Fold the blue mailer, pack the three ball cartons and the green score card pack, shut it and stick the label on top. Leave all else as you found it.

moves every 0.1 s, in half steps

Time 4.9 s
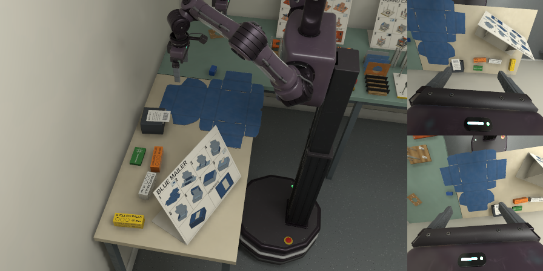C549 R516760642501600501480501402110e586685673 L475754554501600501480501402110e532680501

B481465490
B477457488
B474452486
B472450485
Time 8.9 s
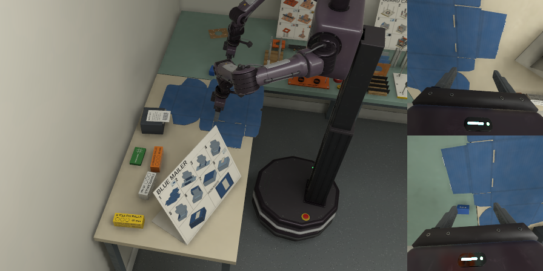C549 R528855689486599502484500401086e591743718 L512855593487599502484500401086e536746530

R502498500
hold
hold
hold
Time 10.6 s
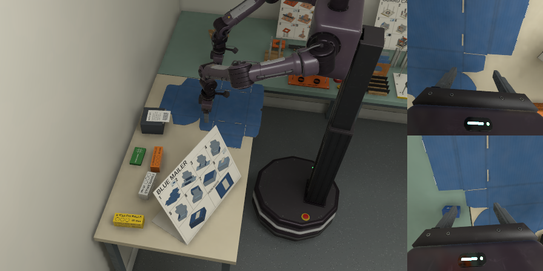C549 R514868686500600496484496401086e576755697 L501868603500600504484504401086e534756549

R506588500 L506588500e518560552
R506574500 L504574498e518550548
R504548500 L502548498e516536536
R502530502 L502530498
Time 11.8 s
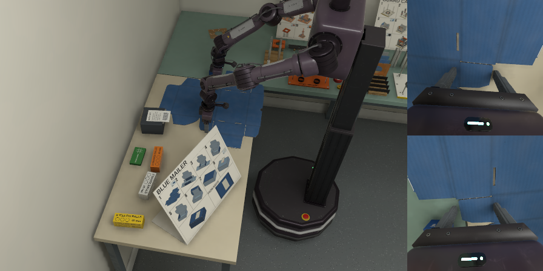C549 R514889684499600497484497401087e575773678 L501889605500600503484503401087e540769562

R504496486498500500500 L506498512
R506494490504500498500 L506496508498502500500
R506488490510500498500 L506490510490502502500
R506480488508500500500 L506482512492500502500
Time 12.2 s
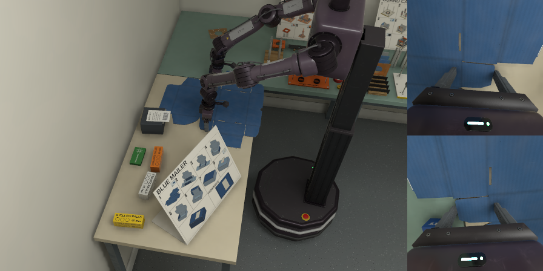C549 R513888683501600502483502401087e574773676 L501888606500600499484499401087e540769565

R506474486 L506472514
R506464480492498502500 L508464518508500498500
R504458474484498502500 L508458522516500498500
R502456470478500502500 L510456526522502496500
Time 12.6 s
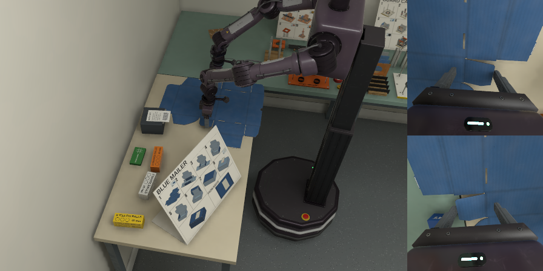C549 R513881681500600500483500401088e574765686 L501882608500600501484501401088e538765561

R502460468474500504500 L510458528526502496500
R502470472476498504500 L508468526524500496500e492484466
R502480476480498502500 L508478522518500496500
R502488480486500502500 L508488518514500498500
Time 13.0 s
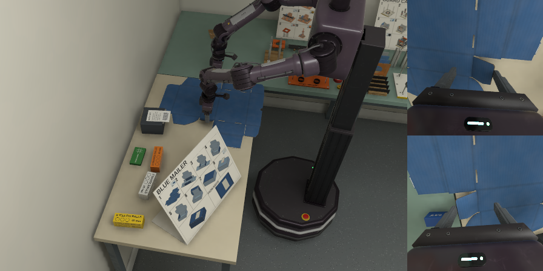C549 R513874678497599486484486402087e576761694 L502875611502599514484514402087e536761552

R504498490 L506496508512500498500
R510518520510500498500 L500506478518502496500
R514538548526500494500 L496518448524502494500
R512550540532500494500 L494540450526500496500
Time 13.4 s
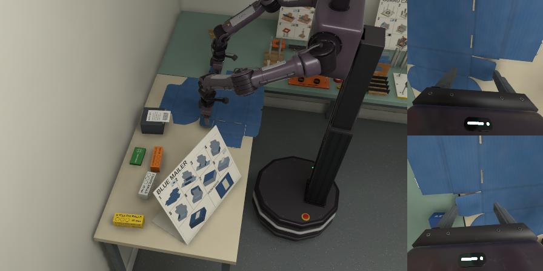C549 R514878683499600494483494402086e575763691 L501876606505597525484526405086e537762543

R506554516528500496500 L500554476526498496500
R506542502516500498500 L504536492516500498500
R504522500 L504508498506500500500
R506510502 L502496504
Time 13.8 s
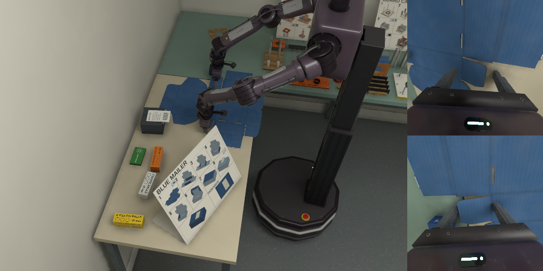C549 R514888685502600507483507402086e575774674 L501884603506593537485538409086e540768539

R510506502
R510506502
hold
hold
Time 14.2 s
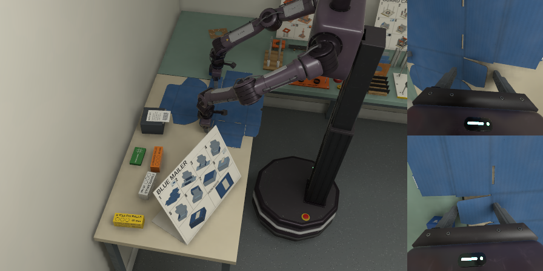C549 R513888685501600505483506402086e575775672 L501884603506593537485538409086e540768540

hold
hold
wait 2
L500500504
hold
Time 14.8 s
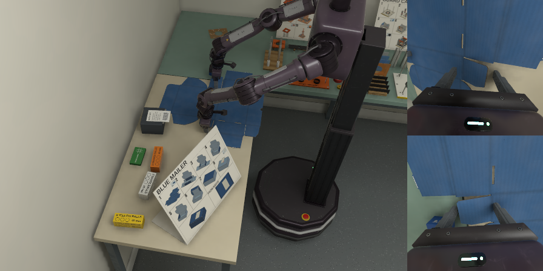C549 R513888685501600505484505402085e575775672 L501884603506593537485538409086e540768540

hold
hold
L506496520
L508490538
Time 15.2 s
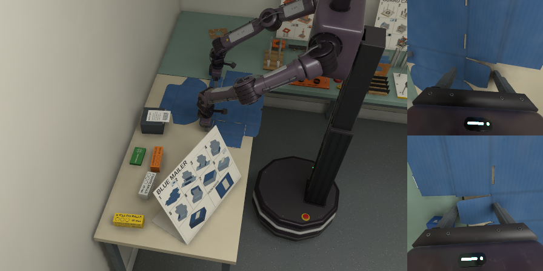C549 R513888685501600505484506402085e575775672 L501884606506593537485538409086e540769541

L508474538506502500500e494488510
Re502504496 L506456532510502498500
L510450552508500498500
L514458576
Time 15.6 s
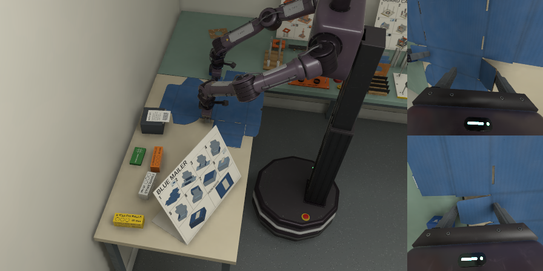C549 R513888685501600506484506402085e575775672 L503875616507591541485542411086e538765541

L516480590
L518504588
L516524570
L510536548
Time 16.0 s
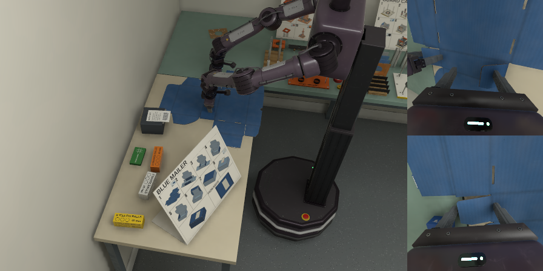C549 R513888685501600505484505401086e575775673 L506877633507591541485542410086e538768554

L506540526
L504534512
L502520502
L500504496
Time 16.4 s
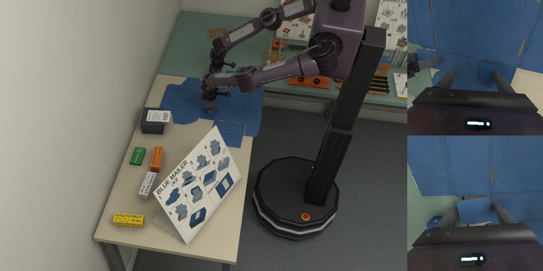C549 R513888685501600506484506402086e575775672 L506882635507591541485542410085e541773561

L498486482498500502500e490482486
L494470462492500502500
L490472440482500502500
R512504502502500500500 L490490430472500504500
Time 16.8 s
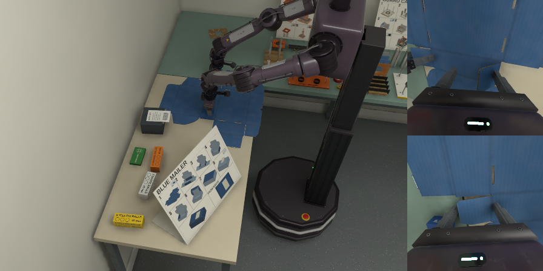C549 R513888685501600505484505401085e575775672 L504878626505595532484532407086e538767556

R514498502488500502500 L492518442462500506500
R514490502472502504500 L496540460456500508500
R508480506464502506500 L500544478456500508500
R508472506462500508500 L504534490462500506500
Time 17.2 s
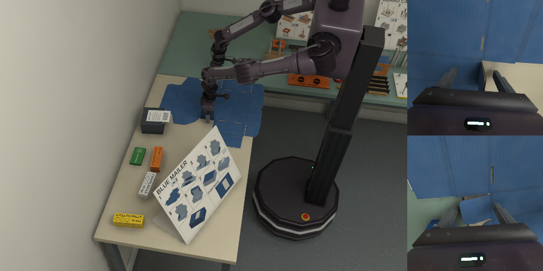C549 R514886685498599484483483403086e577772684 L503886618501600501483501401086e541769570

R510470502462500508500e516494546 L504522498476500506500
R508472498464500508500e512504524 L506512500490500504500
R506482496478500504500e506510502
R502494496492500500500e498506490 L506508492
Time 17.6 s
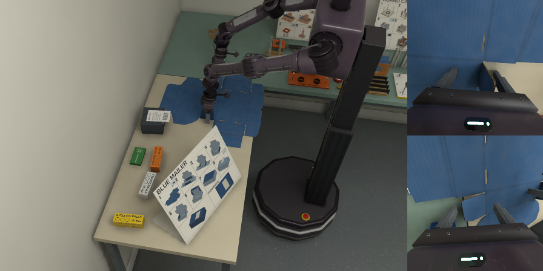C549 R515882686494593463485463408086e580771693 L503888619499600495483494402086e548773582

Re496504486
R502498498
R504500496
R502502484 L506506492496500502500
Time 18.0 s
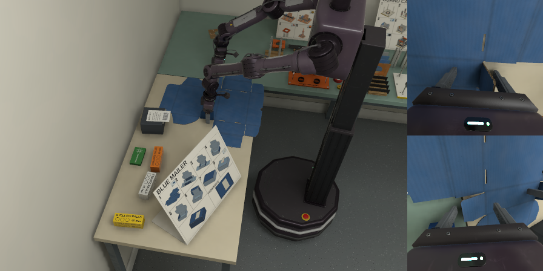C549 R515882685494593463485463408086e580771692 L503888619499600495483495402085e548774582

R498502470
R498482470494500500500
R498460472490500502500
R494452448492500502500
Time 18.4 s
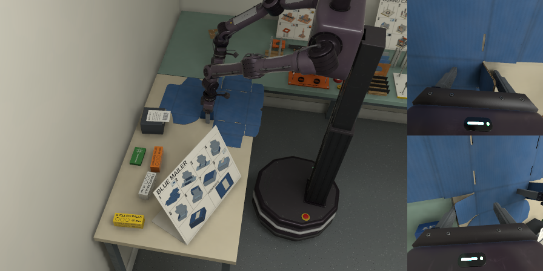C549 R514877679493591459485459410086e580769695 L502888619499600495483495402085e548774582

R488456422
R486478408
R486504408
R490528424
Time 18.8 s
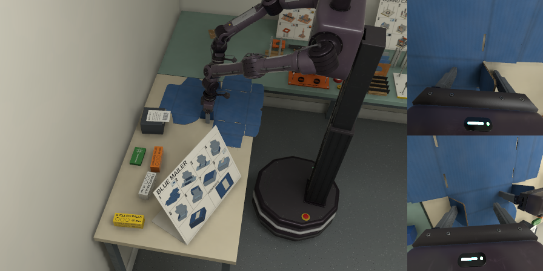C549 R510875660493591459485458410086e579767694 L502888619499600495483495402085e548774583

R494538450
R498540474
R500534490
R502520498
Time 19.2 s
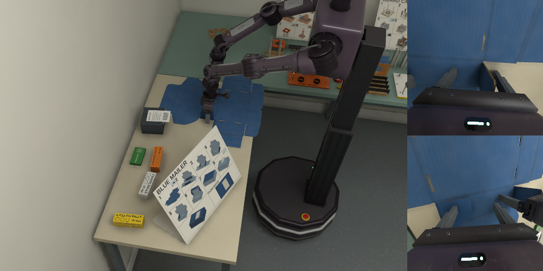C549 R509882655493591458485458411085e577773682 L502888619499600495483495402086e548774582

R504502502
R506484518504500500500
R510468538508500498500 L508504492
R512470558518500498500 L508492492502500500500
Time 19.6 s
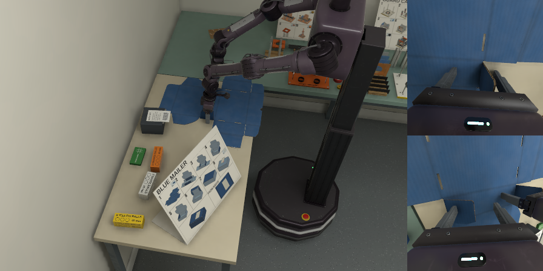C549 R510878661494593463484463409086e577771687 L502888619499600496483496402086e548773582

R520486566526500496500 L512476492510498498500
R536492552526500496500e504474532 L524462486518498496500
R554494534524500496500 L538456480522500496500e464476386
R564494528522500496500 L544454478522500498500e482490386
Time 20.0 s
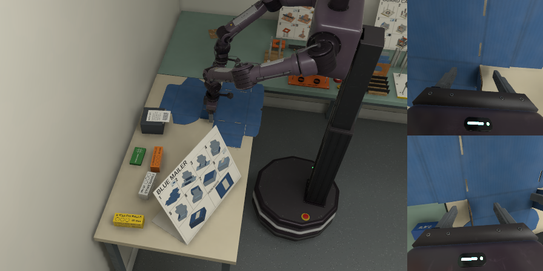C549 R518877672497598482483482403086e580764698 L508880616502600509483509402086e538767560

R578496524518500496500 L562464472e496498404
R598496518512500498500 L588482458500500500500
R612498516508500498500 L604496452494500500500
R616502516506500498500 L608502450494500500500
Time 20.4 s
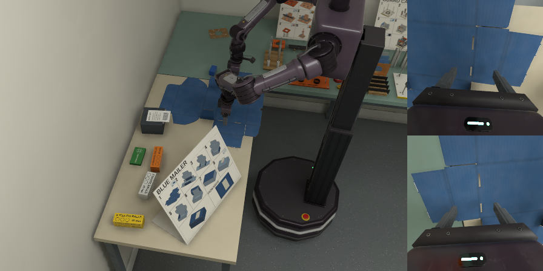C549 R540877676498600491483491402086e590761712 L527877606501600510484510402086e539767540

R614504510506500498500e550492546 L608506450494500500500e512504456
R612506506506500498500e546490538 L606508452492500500500e510504468
R602516502506500498500 L598518458e514516478
R590532498 L588534466496500500500e516524484
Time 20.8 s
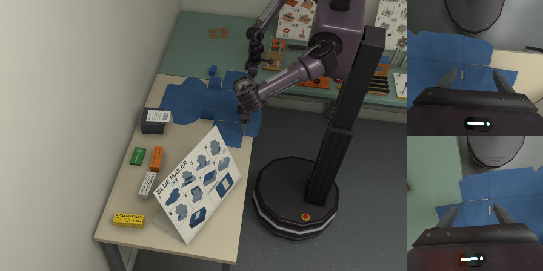C549 R564880678499600496483496402086e601760721 L550880597501600505484505401086e542769531

R562542498 L560540478
R526540500 L526540492
R504532500 L504534498
R500526498 L500526498
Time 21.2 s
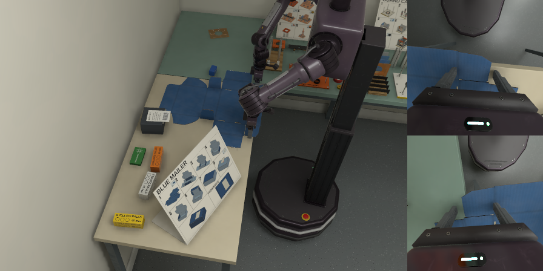C549 R569887678500600496483496402086e604764721 L555888595500600504484504401086e545774531

R500514498 L500514498
R502504498
hold
hold
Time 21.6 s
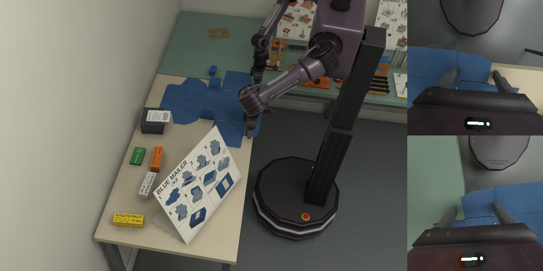C549 R569889678499600496483496402086e603765720 L555889595500600504484504401086e545775532

R500500484 L504504514
R498498472 L506502526
R498498474 L504500524504502498500
R500498488500500500500 L502500512502502500500
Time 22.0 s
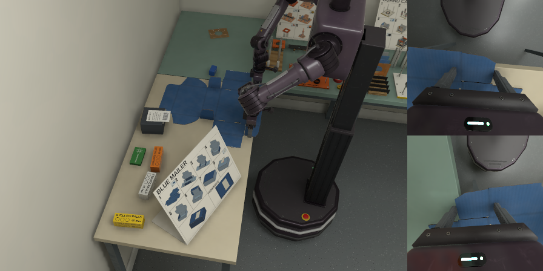C549 R569889674500600497483497402087e602766719 L555889598501600503483503401087e545776535

R500494492504500500500 L502496512498500502500
R500488490508500500500 L502490512492500502500
R498480488508500500500 L502482514492500502500e490496530
R496474486 L502474514e490488514
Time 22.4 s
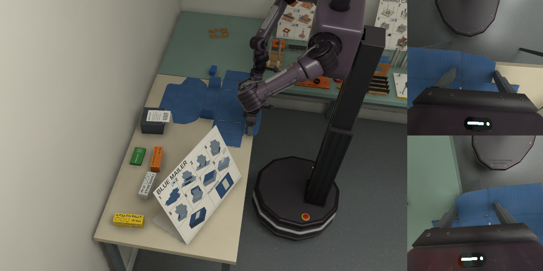C549 R569886674501600504483504402088e600766718 L555887598499600496483496401088e544776539

R496466480492500502500 L506464518510500498500e494484490
R498458474484500502500 L506458522518500498500
R496456470478498504500e520474524 L506456526522500496500
R496460468474498506500e524474524 L506458528524500496500
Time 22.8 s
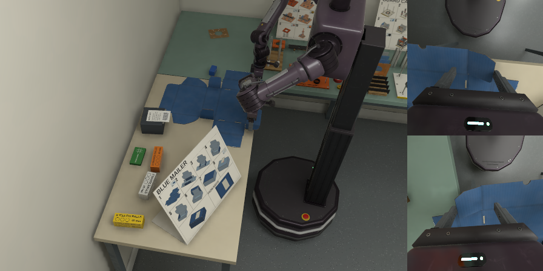C549 R568878671499600494483494402088e603762722 L556878601501600506483506402088e543772534

R496470472476500504500 L506468528524500496500
R496480476480500504500 L506480522520500496500
R498490482486500502500 L504488516516500498500
R500498492 L502496508514500498500
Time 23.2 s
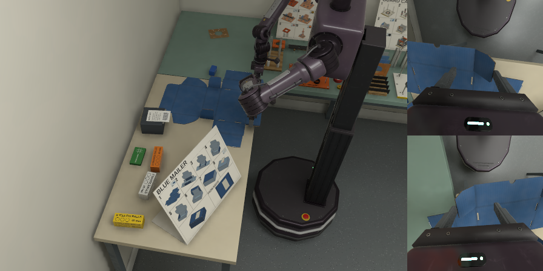C549 R568874669498599485483485403087e607759725 L556874603502599516483516403088e544769527

R506518522508500498500 L498506478518500496500
R510536548526500496500 L494518450524500494500
R508550538532500496500 L494540454526500494500
R504558512526500496500 L498554476526500496500e526510470
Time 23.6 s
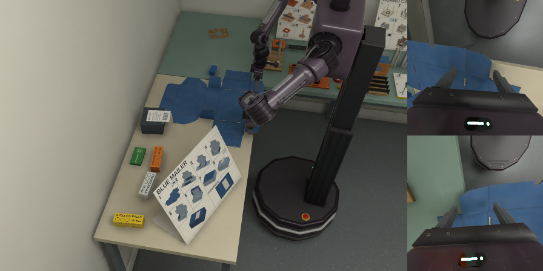C549 R569883676501600503483503402086e603762722 L555881596506594532484533407086e550768514

R504546502516500498500 L500538490518500498500
R502524502 L500512500
R502514504 L502500502
R504508502
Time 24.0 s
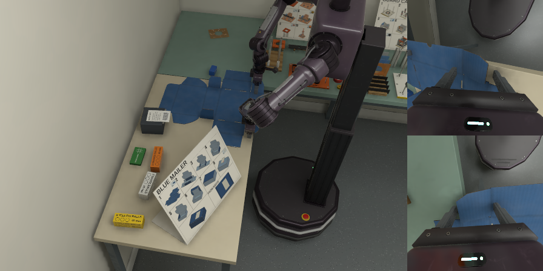C549 R569888676501600507483507402086e599767717 L555884595507593537484538409086e552769513

R504506502
hold
R504506502
hold
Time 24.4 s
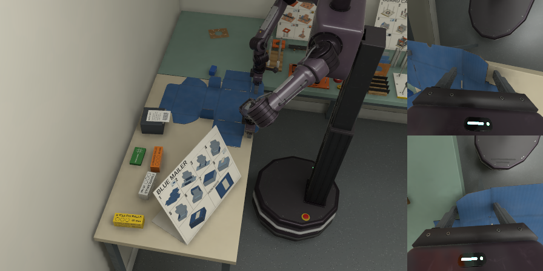C549 R569888676501600506483506402085e599767717 L555884595507593537484538409086e552769513

L502498504
L504496522
L504492540
L504476536506500500500
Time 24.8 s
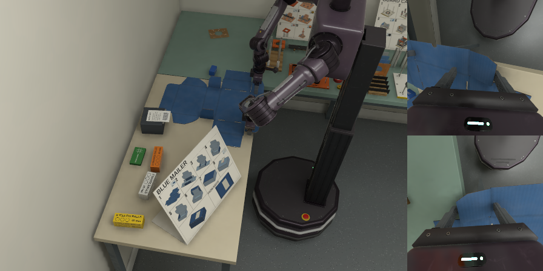C549 R569888676501600506483506402085e599767717 L555883600507592537485538409087e551771515

L504456530510500500500
L510450552508500500500
L516458576e476506544
L518480590e472518566
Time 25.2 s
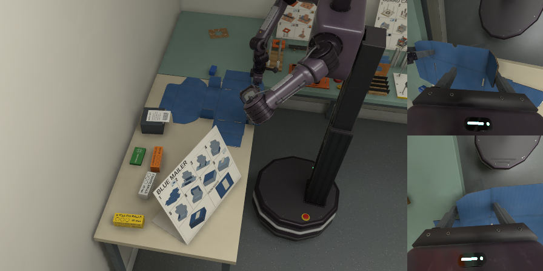C549 R569888676501600507483507402085e599767717 L557873612506591541485541410086e549769518

L518508592e480532576
L514528572e492534566
L510536548e500530550
L506538524502500500500e504526534
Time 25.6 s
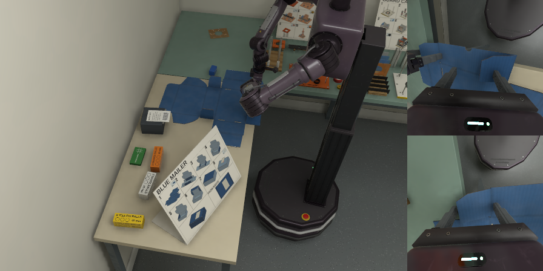C549 R569888676501600506483506402086e599767717 L559880627507591541485542410086e546776533

L504534510e506520520
L502520502e504510510
L502504496
L498486480498500500500
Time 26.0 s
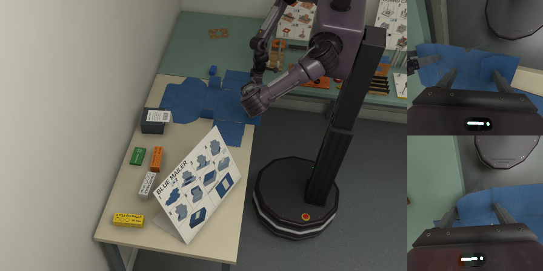C549 R569888676500600506483506402085e599767717 L560882627507591541484542410085e547779535

L496470462492500500500
L490472442482500504500
R504504500500500498500 L490490430472500506500e486476496
R504500502486500502500e514490514 L492518440462500506500e484494538
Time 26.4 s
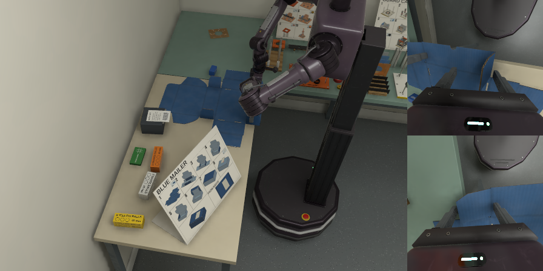C549 R569888676501600503483503402086e600767718 L557878614504597525484526405086e545774531

R502492504472500504500 L494540460456500506500e488514578
R500484508464500506500 L496542480456500508500e498526594
R500482508462500508500 L500538490462500508500e510536588
R500480504462500508500 L504526496476500506500e514532558
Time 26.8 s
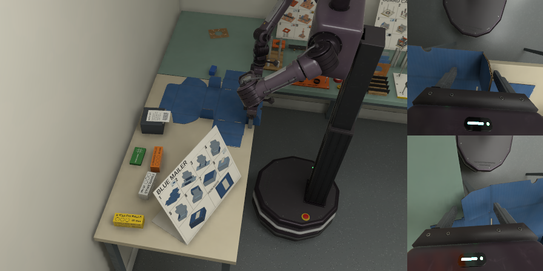C549 R569885678496597476483476404086e609762725 L557888610499600496483496401086e544779548

R500480500464500508500 L502516496490500502500e514522526
R500486498478500506500 L500508494
L500508494498500500500
hold
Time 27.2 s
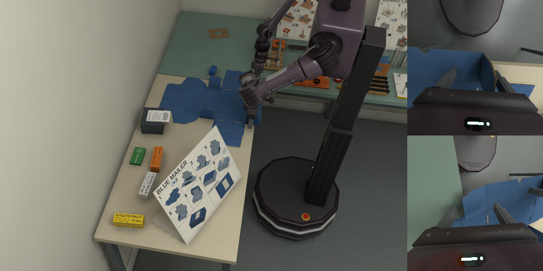C549 R569883678493593463484463409086e615761728 L557888610499600495483494402086e546781550

R500500500
hold
hold
R500498478
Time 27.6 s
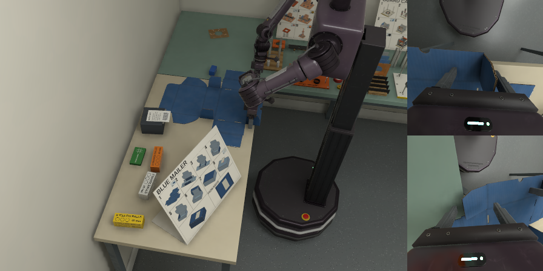C549 R569883678493593464484463409086e615761728 L557888610499600495483495402086e546781550

R498494462498500500500
R496476464494500500500
R494456472490500502500
R490450448
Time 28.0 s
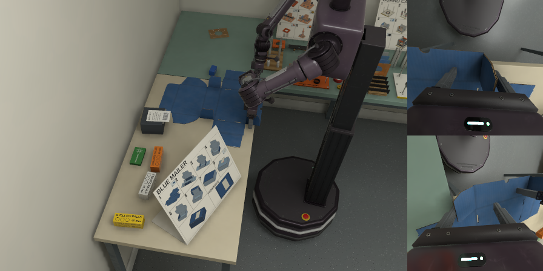C549 R567877670492591459484458410086e616760728 L557888610499600495483495402085e546781550

R488458422498500500500
R484480410e458512480
R484506408e448524470
R488528426e454534466
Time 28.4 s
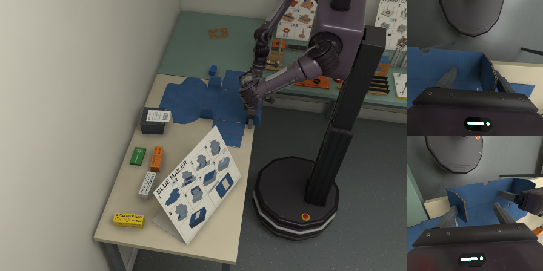C549 R565874654493591459484458410086e609762725 L557888610499600495483495402086e546781550

R494536452
R498538474
R500536488
R502520496
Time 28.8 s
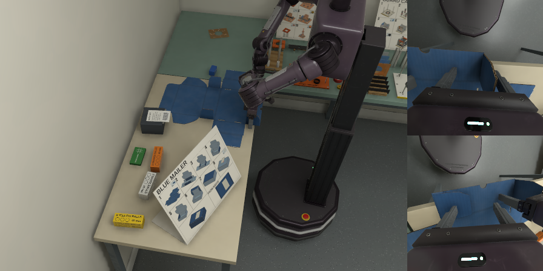C549 R563882647493591459484458411085e604769719 L557888610499600495483495402086e546781550

R502502502
R506484518502500498500
R508468538508500498500 L502504496498500500500
R510472556518500498500 L502490494504500500500
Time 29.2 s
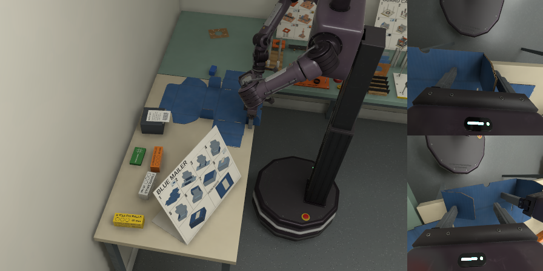C549 R564878653494593463484463409086e606766722 L557888610500600495483495402086e546781550

R506486568528500496500e492470508 L496472494512500498500
R472494576534500494500e462474488 L464450494524500496500
R434496580534500494500e444482472 L428440488530500496500
R422494582524500494500 L406460468
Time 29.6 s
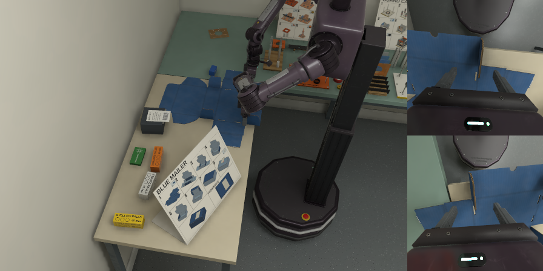C549 R556877670497599486483485403086e600760720 L546878608502599512483512402086e544774535

R432496590514500496500 L404486446500500500500
R454502608508500500500 L414500422494500500500e498472466
R472508620506500500500 L430506402494500500500e504472454
R488522612508500500500 L448522398492500502500e508484462
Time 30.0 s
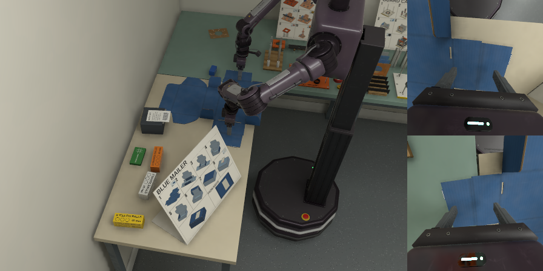C549 R545879694499600492483492402086e598758720 L527878590502600508483508402086e544767525

R496534590510500500500 L462536408492500502500e508498482
R500540552 L480542444494500502500
R500538514 L494540482
R502532500 L502534500
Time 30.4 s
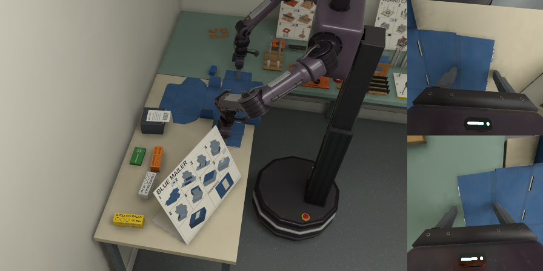C549 R545887704499600495483495402086e597762717 L523888580501600505483505402086e545769523

R502522500 L502522502
R504510498 L504510500
hold
hold
